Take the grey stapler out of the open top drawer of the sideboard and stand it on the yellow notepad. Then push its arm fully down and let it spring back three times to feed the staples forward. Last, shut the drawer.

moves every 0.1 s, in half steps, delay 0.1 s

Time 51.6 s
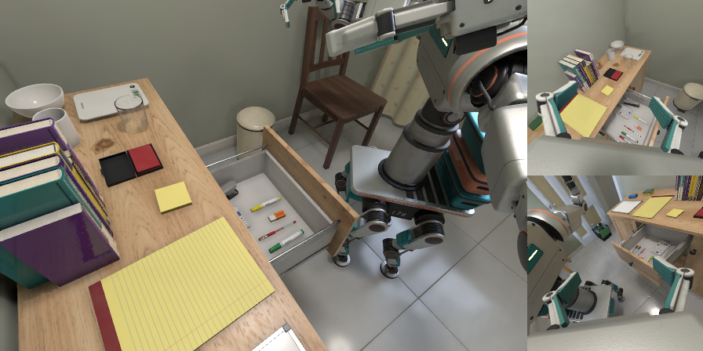C547 R541562478512547413403522499144e592582569 L528531346419550531550530582144e605571289

hold
L497514505501498498500
L494538514506494494500
L487568525514486490500
L483594532518480484497
L478610536523474480500
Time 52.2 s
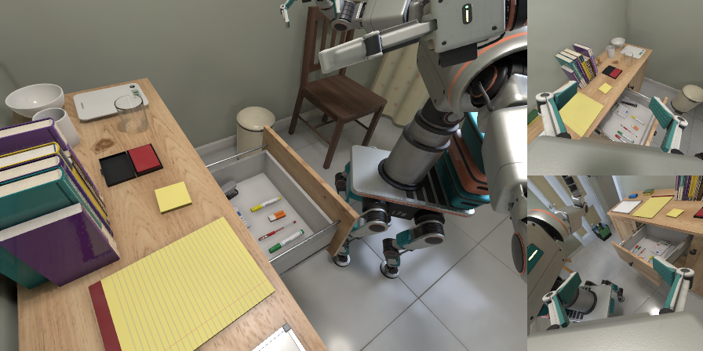C547 R541562478512547413403522499144e592582569 L526541349420553529545522586144e605575290

L474616539525472478486
L472620538524470476500
L468622539526470475487
L466622538524470476500
L463624536523470474486
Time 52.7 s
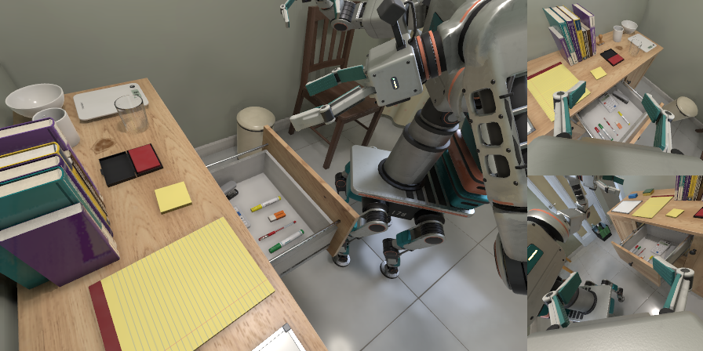C547 R541562478512547413403522499144e592582569 L520563356424560523529501596118e606582292

L461622535523470474500e485504507
L457622536523468474485e475496508
L454620535521468475500e467494508
L452620534520466475484e455498516
L449620532520466475500e442522530
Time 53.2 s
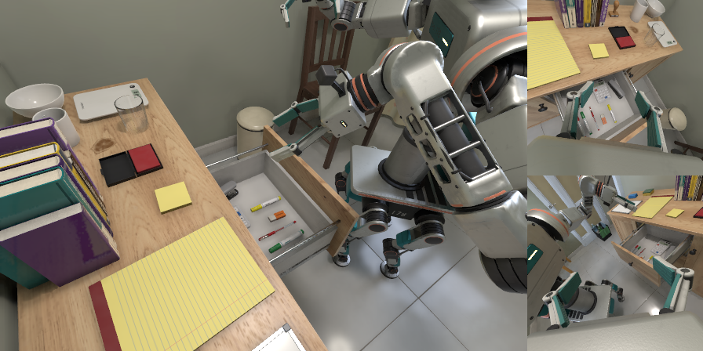C547 R541562478512547413403522499144e592582569 L510592365433572516502480598078e600582293

L445618534520466475484e435536541
L444618536518464476500e431536546
L443616539515464474486e429526547
L445616540513462475500e428520551
L443616540512462478500e429520555
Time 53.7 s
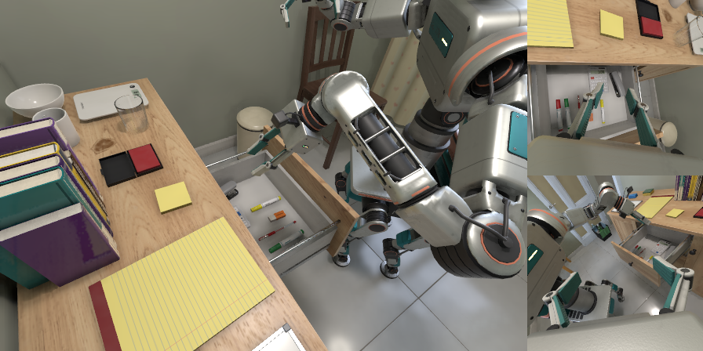C547 R541562478512547413403522499144e592582569 L499617372444582509472470591050e586588303

L444616542512460478500e428518560
L443614545511460480500e428516564
L446610548511460480500e427510569
L448606549509462483500e429506570
L453600552508466485500e436502570
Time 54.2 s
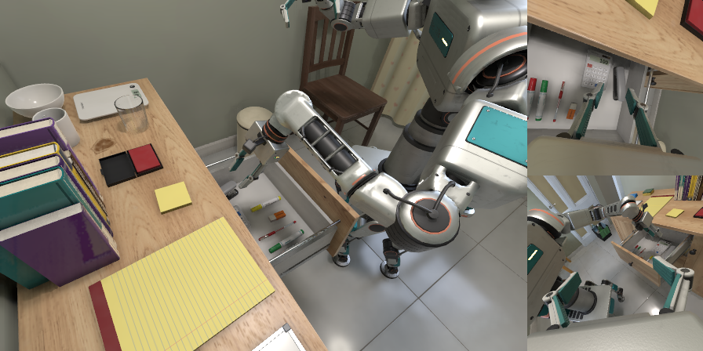C547 R541562478512547413403522499144e592582569 L487641382456590501442471576050e570591317

L460594552505472488500e442504570
L465580550504480493500e454502562
L471566542e465502550
L478544532e478500532
L488524516
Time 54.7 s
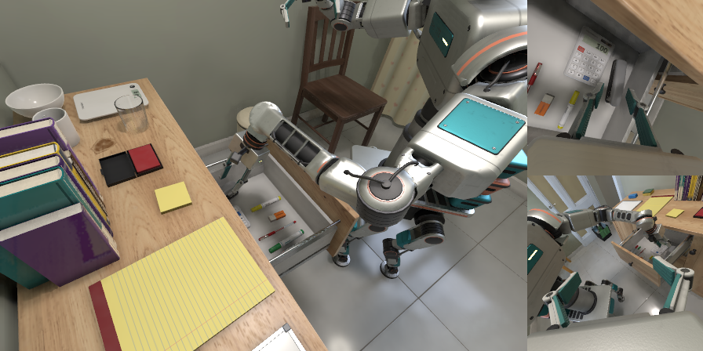C547 R541562478512547413403522499144e592582569 L481657391461592498431473567050e561592328

hold
hold
hold
L500500500
L498504501
L490520503e494498508
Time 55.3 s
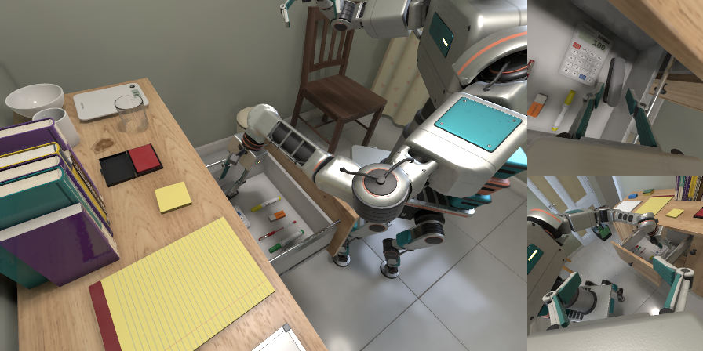C547 R541562478512547413403522499144e592582569 L480659393461592498431472567050e560592330

L482538503e488496516
L475556506498500501500e482494524
L472562504e484504528
L475560506e489514531
L478552503
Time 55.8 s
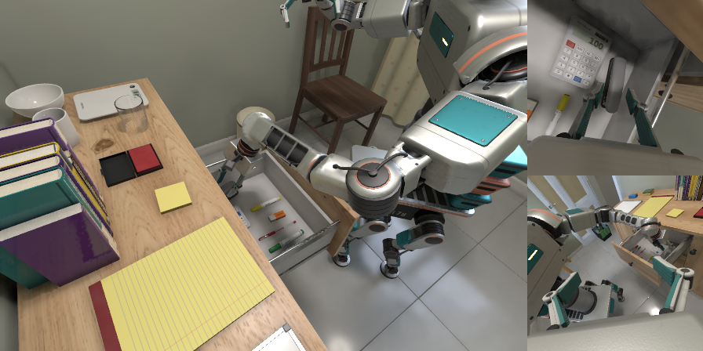C547 R541562478512547413403522499144e592582569 L476667394461592497431473567050e557592334

L482546503
L486542502
L489538504
L492534500
L494522502
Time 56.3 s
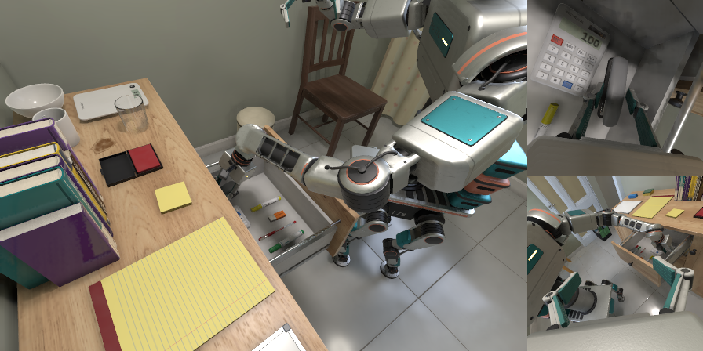C547 R541562478512547413403522499144e592582569 L472677394461592497431473567050e557596339

hold
hold
L500500500501500502460
L500500500500500500460
L500500500500500500460
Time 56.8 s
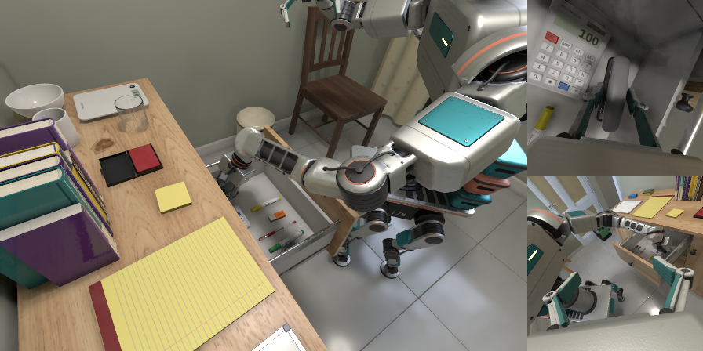C547 R541562478512547413403522499144e592582569 L471680394461592497431472567050e557597340

L498500501500500500460
L499502498500500500490
L499502498500500500490
L500502500500500500490
hold
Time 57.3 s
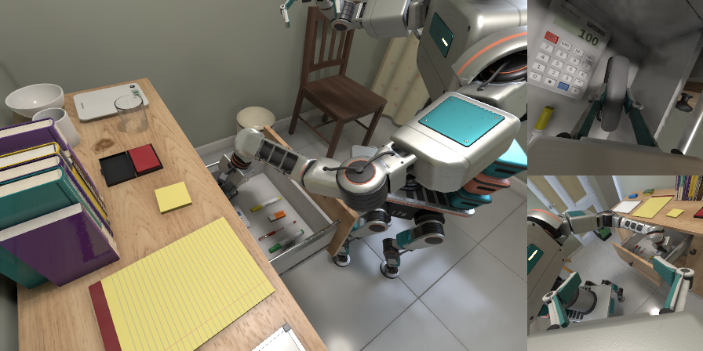C547 R541562478512547413403522499144e592582569 L471680394461592497431473567035e557597340

L500500500
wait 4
L507478496
L515456495
L525432494
L535418500
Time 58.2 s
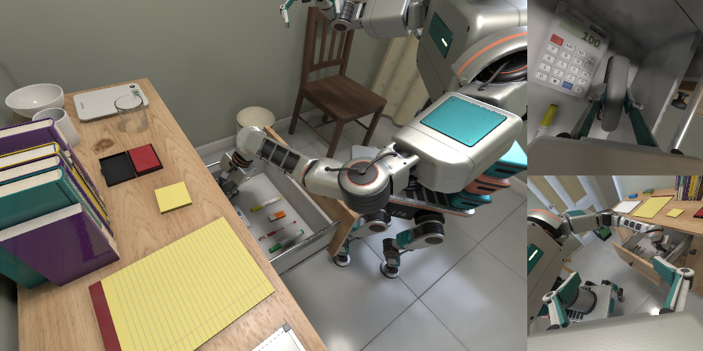C547 R541562478512547413403522499144e592582569 L473674394460592498431472567035e557595337

L549408502
L560402505
L562396506
L561392502
L553386494
